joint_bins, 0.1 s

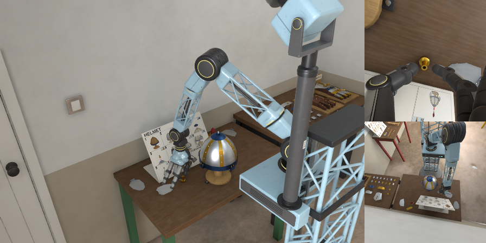R joints -25 48 -4 111 8 22 -90, 624 227 51, 0 0 -100, -25 97 0, 27, tips 0 -27 176, 30 122 159, 0 24 178, -30 122 159. Torso joints 539. Base. Camera -583 1009 1200, 73 -48 -49, -58 -81 -6

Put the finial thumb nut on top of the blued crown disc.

128 130 128 128 128 127 128 46 128 128 128 128 128 128 128 128 128 128 128 128 128 128 128 128
